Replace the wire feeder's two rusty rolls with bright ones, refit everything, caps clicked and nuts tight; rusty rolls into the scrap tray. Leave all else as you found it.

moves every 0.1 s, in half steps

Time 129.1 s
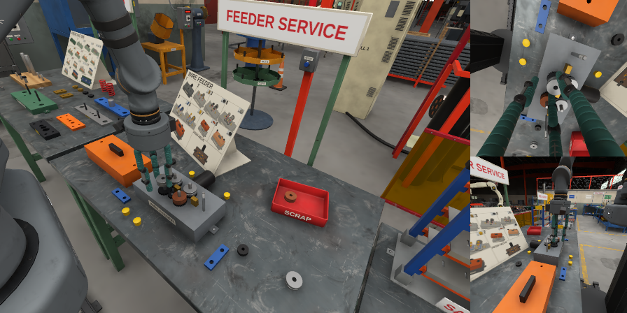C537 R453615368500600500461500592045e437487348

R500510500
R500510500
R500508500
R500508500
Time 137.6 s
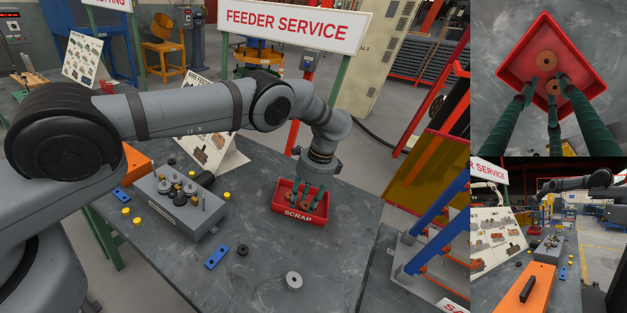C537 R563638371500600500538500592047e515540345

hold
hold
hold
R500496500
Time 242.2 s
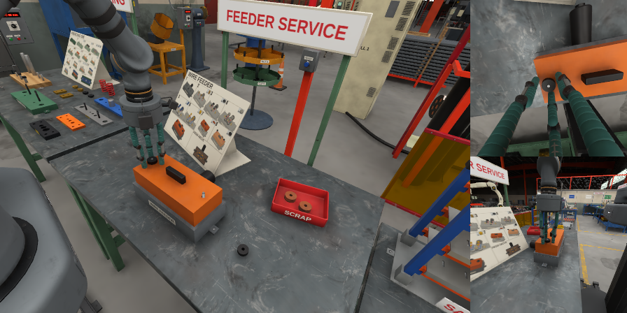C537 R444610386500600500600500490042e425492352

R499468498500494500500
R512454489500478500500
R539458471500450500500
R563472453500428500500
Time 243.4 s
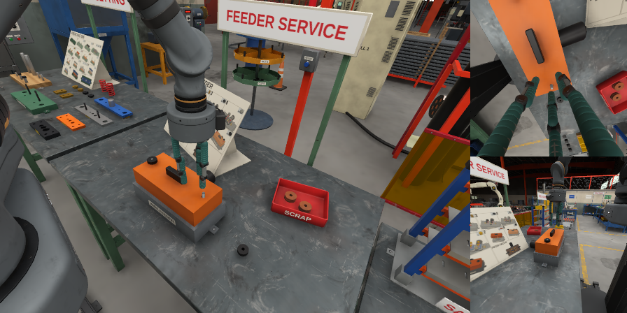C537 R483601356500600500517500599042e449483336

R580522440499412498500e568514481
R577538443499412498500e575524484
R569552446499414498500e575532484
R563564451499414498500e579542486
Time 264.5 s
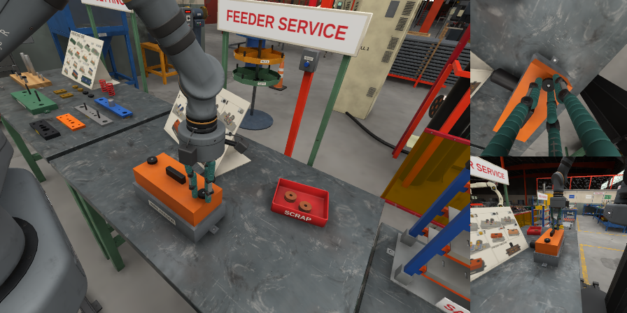C537 R487610354500600500570500428028e454490337

R500500500500384500500
R502500499500384500500
R500500500500382500500
R500500500500382500500
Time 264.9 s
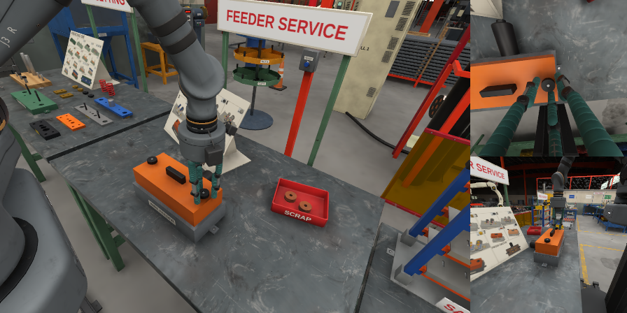C537 R487610354500600500600500509038e455489337

R500500500500382500500e498500501
R500500500500382500500
R499500498500382500500
R500500500500384500500
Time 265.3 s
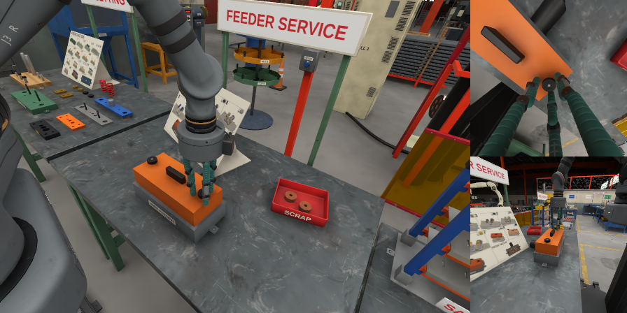C537 R486610354500600500555500584038e455488337

R501500502500384500500
R500500500500382500500
R500500500500382500500
R500500500498382501500e501500502
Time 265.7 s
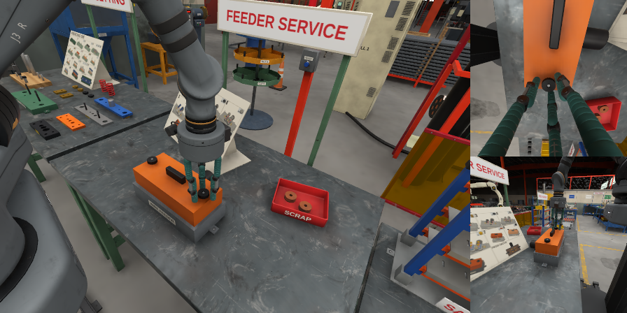C537 R487610354500600500470500595038e457487338

R500500500498382501500
R499500498500382500500
R502500499500382500500
R502500499500384500500
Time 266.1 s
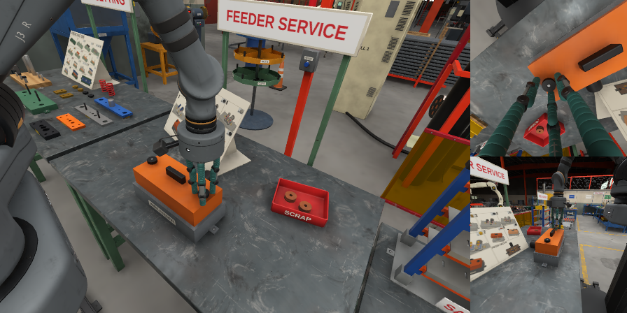C537 R487610354500600500406500535038e458486338

R501500502500384500500
R498500501500382500500
R500500500499382498500e498500501
R500500500499382498500
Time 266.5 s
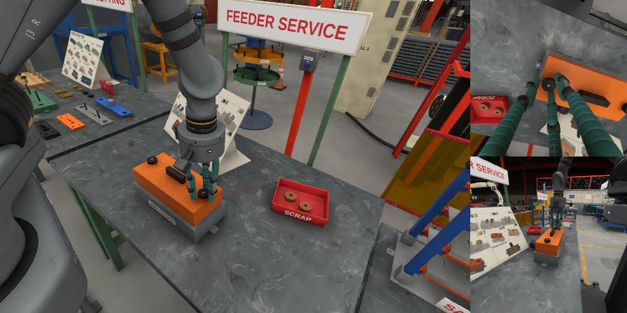C537 R487610354500600500414500449038e458486339

R499500498498382501500
R500500500498398501480
R500502500500482500500
R500500500500570500500
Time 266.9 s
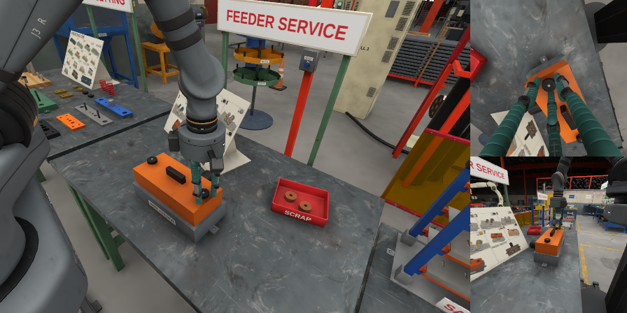C537 R487610354500600500456500410032e460485339

R499500498500612500500
R500498500500620500500
R500498500500618500500
R500498500502618499500e489504496
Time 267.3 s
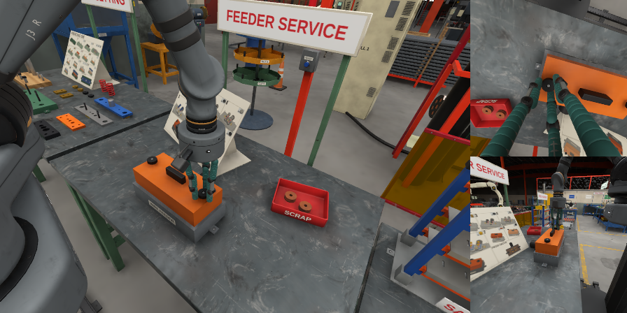C537 R487610354500600499403500475028e459486339

R500498500502618499500
R500498500502618499500
R500498500502618499500
R500498500502618499500
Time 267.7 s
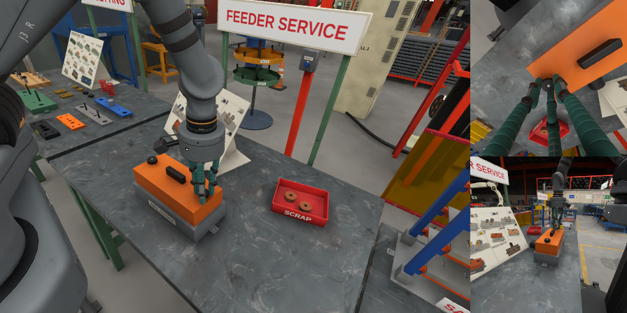C537 R487610354500600499420500560028e458487339

R500498500502618499500e488504494
R500498500502616499500
R500498500502618499500
R500498500502618499500
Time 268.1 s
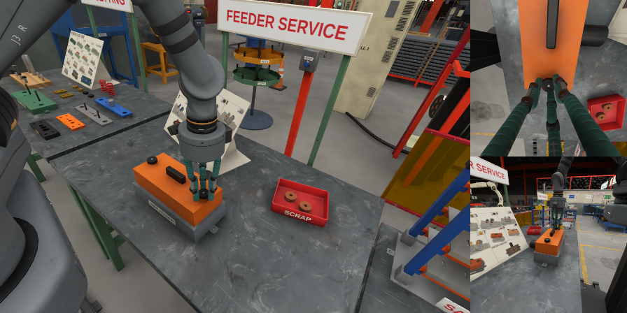C537 R487610354499600499497501600028e456488338

R500498500502618499500
R500498500502618499500
R500498500502618499500
R500498500502618499500e489504496
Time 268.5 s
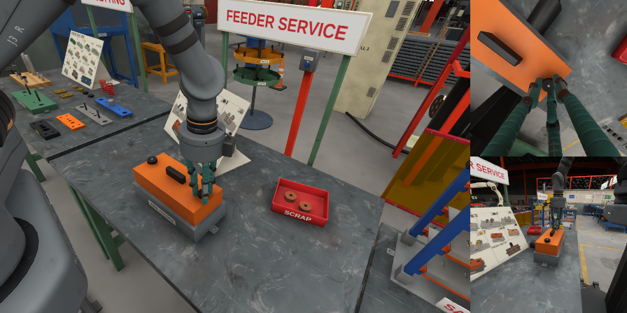C537 R487610354499600500576501564028e456488338

R500498500502618499500
R500498500500618500500
R500498500500618500500
R500498500500618500500
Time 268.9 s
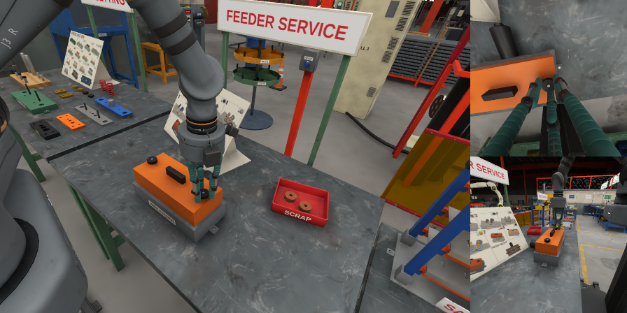C537 R487610354500600500598500480028e455489337

R500498500500618500500
R500498500500610500500
R500498500500568500500e492506493
hold
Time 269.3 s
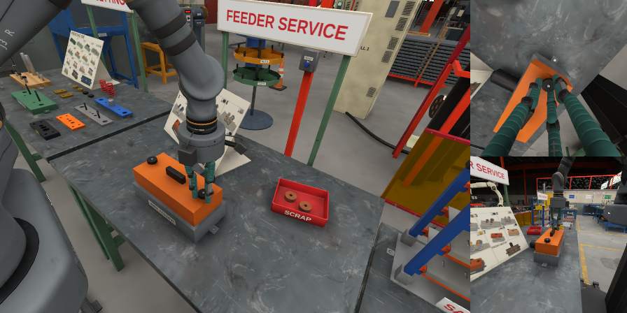C537 R487610354500600500559500419028e454490336

hold
R500498500500500500500
hold
R500498500500492500510
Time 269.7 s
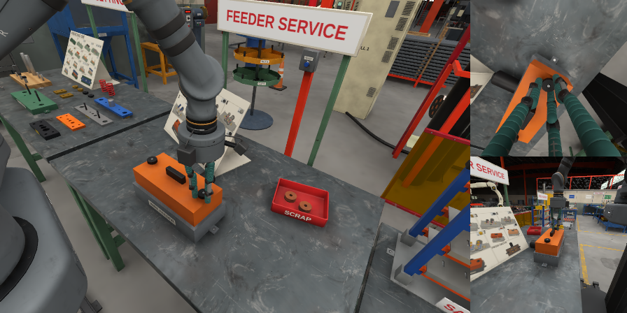C537 R487610354500600500558500419028e454490336

R500498500500452500500
R500498500500406500500
R500500500500386500500
R500500500500382500500
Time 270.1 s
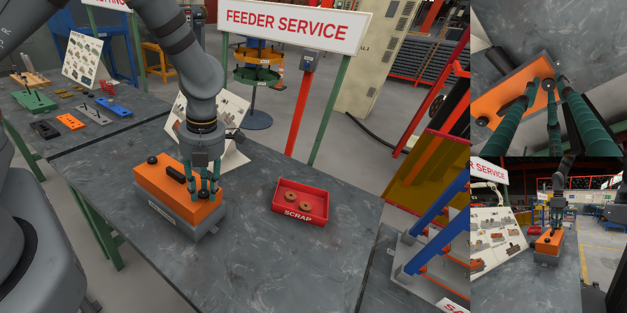C537 R487610354500600500594500465038e454489337

R499500498500382500500
R500500500500382500500
R500500500500382500500
R500502500500384500500
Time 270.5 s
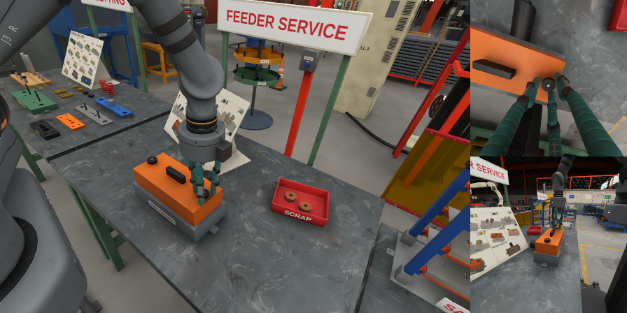C537 R486610354500600500586500551038e455488337

R502500499500382500500e500502500
R500500500500382500500
R497500500500382500500
R500500500500382500500
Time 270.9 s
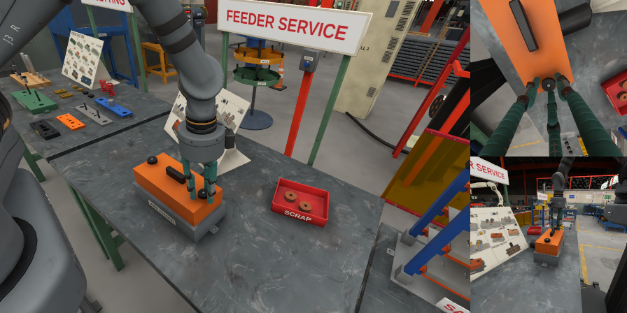C537 R486610354500600500514500599038e456488337

R500500500500382500500
R503500500500382500500
R500500500500384500500
R500500500500382500500
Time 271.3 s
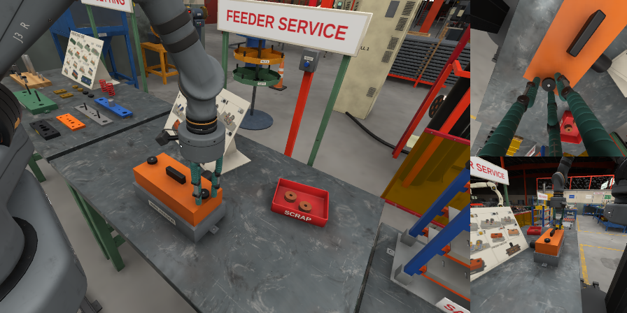C537 R487610354500600500431500572038e457487338

R500500500499382498500
R500500500499382498500e498502501
R500500500498384501500
R499500498498384501500
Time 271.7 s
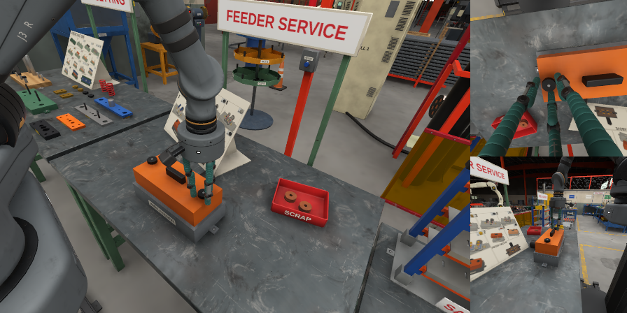C537 R487610354500600500400500491038e458486338

R500500500500382500500
R500500500500382500500
R500500500500382500500
R500500500500398500481
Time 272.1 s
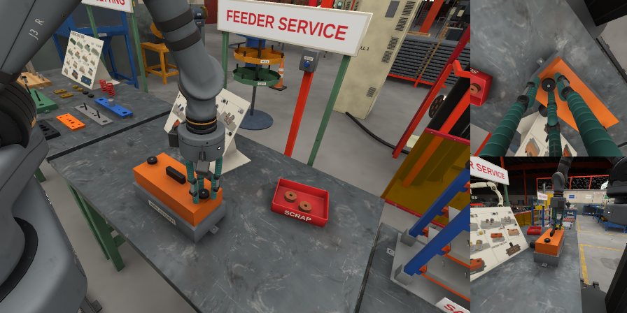C537 R487610354500600500445500417038e460485339

R500500500500482500500
R500500500500572500500e490506497
R500500500500612500500
R500500500500618500500
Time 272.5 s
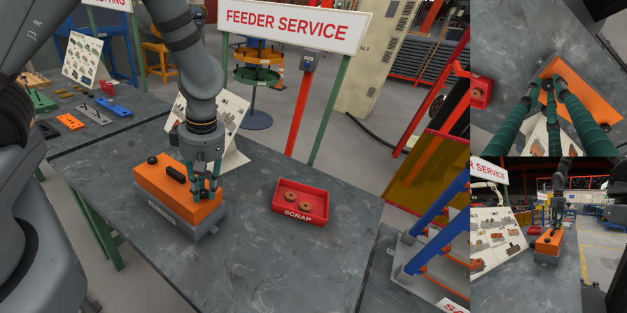C537 R486610354500600500423500436029e459486339

R500500500500618500500
R500500500500618500500
R500500500500618500500
R500500500501618502500
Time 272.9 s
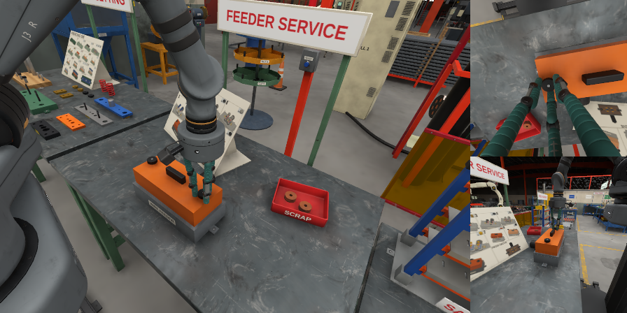C537 R487610354500600499402500519028e458486339

R500500500503620500500
R500500500502618499500e489506496
R500500500502618499500
R500500500502618499500
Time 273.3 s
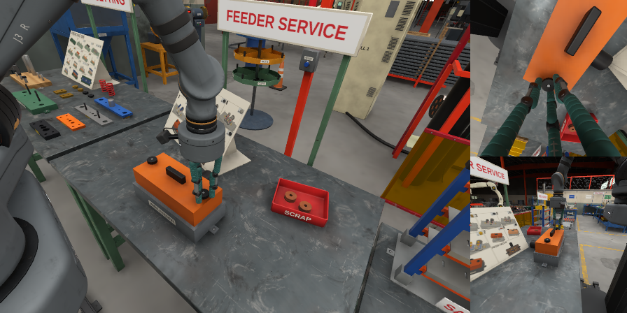C537 R487610354500600499454500589028e457487338

R500500500502618499500
R500500500502618499500
R500500500502618499500
R500500500502618499500
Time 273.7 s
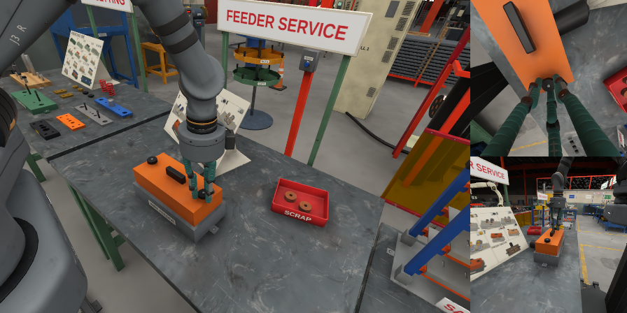C537 R487610354500600499541501591028e456488338

R500500500502616499500e489506496
R500500500502618499500
R500500500502618499500
R500500500502618499500
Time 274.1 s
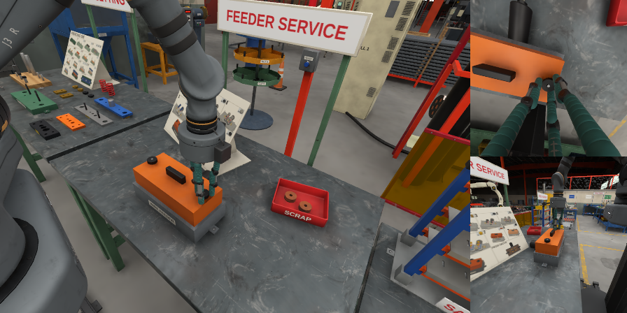C537 R487610354500600500597500525028e455489337

R500500500500618500500
R500500500500618500500
R500500500502618499500
R500500500500610500500e492506493
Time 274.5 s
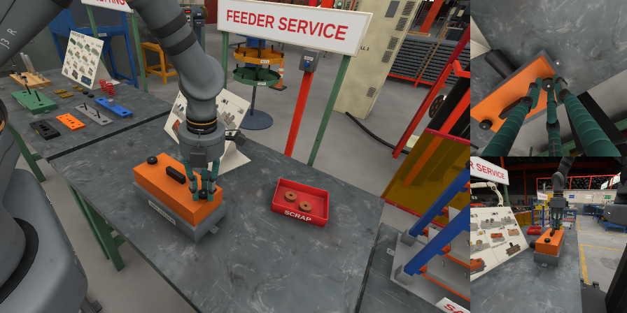C537 R487610354500600500580500440028e455489337

R500500500500570500500
hold
hold
R500500500500504500500
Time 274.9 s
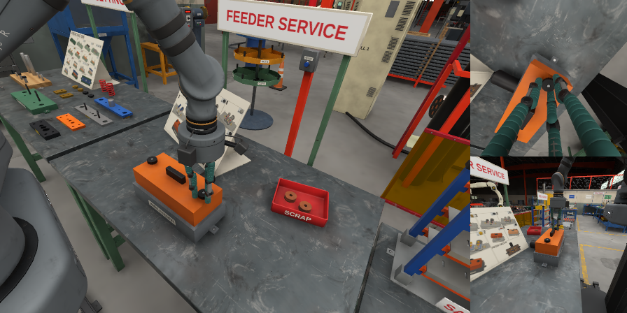C537 R487610354500600500559500420028e454490336

R500500500500496500510
R500500500500458500500
R500500500500416500500
R500500500500396500500
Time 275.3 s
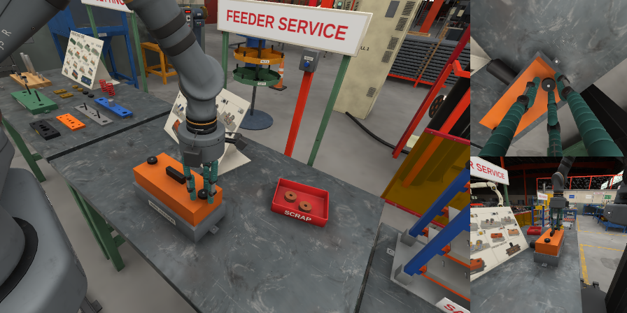C537 R486610354500600500582500443038e454490337

R502500499500392500500
R500500500500392500500
R500500500500392500500
R500500500500392500500e498500501
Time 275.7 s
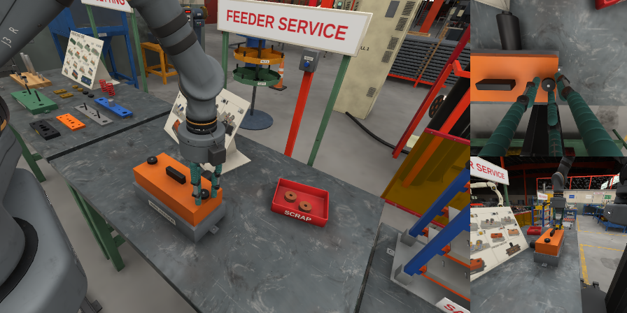C537 R486610354500600500598500521038e455489337

R500500500500390500500
R500500500500392500500
R500500500500400500474
R502500499500438500500
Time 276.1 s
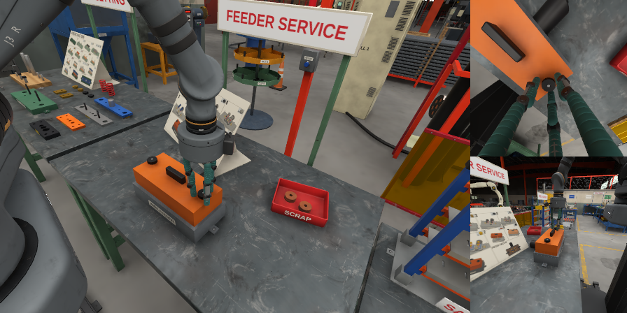C537 R487610354500600500552500585037e456488337

R500500500500478500500
hold
R500500500500500500500
hold
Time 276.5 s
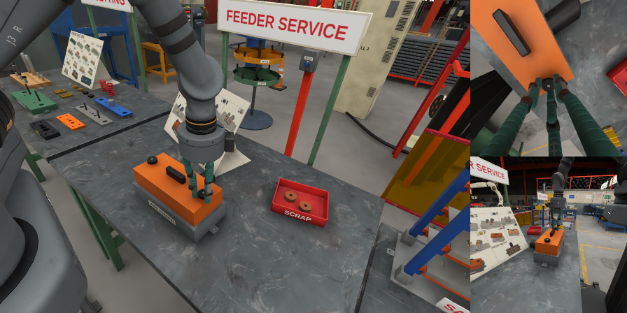C537 R487610354500600500544500590029e456488338

hold
hold
hold
hold
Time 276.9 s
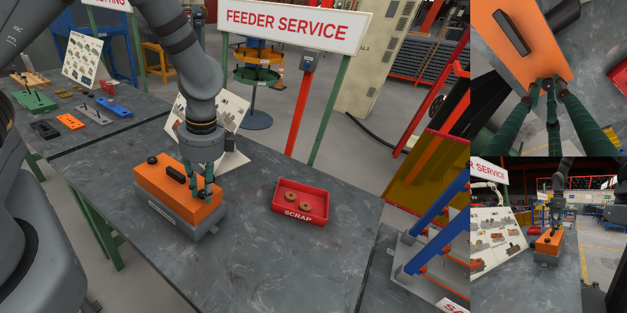C537 R487610354500600500544500590028e456488338

R500500500500532500500
R500500500500564500500
R502500499501576502500
R500500500500574500500
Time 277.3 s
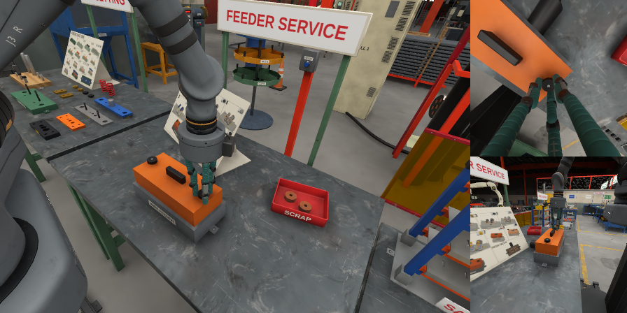C537 R487610354500600500572500569028e456488337

R500500500500554500500
R500500500500486500500
hold
hold
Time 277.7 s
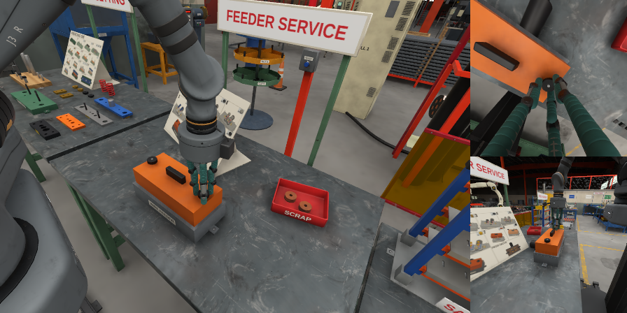C537 R487610354500600500578500563027e456488338

hold
hold
R500500500500496500515
hold
hold
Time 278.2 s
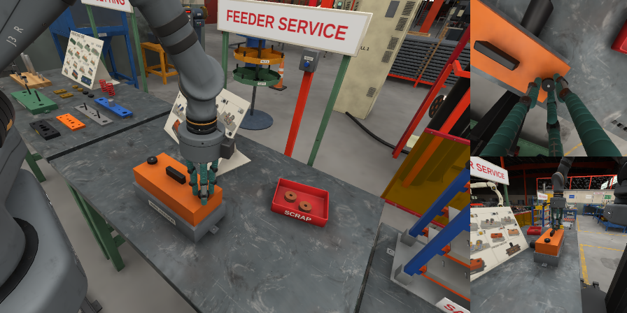C537 R487610354500600500577500564036e456488338

hold
R500494500500500500527
R500474500
R498450497
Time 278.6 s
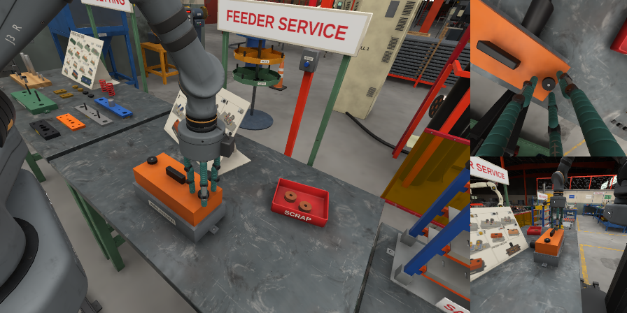C537 R487608354500600500577500564053e455487337

R489426486
R481414474
R475414466
R471418464
